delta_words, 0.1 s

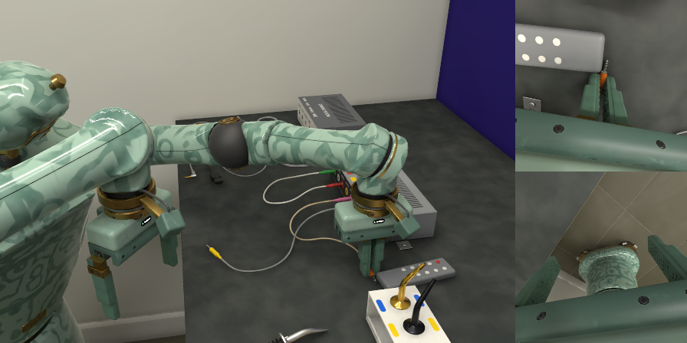R -169 472 557, 0 100 0, -50 0 -87, 110. L 170 561 687, 3 100 1, -99 3 -16, 6. Camera 574, -1 48 88, 100 3 0

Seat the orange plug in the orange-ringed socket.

R right 0 L right 1 down 1 tipaway 0 close 6
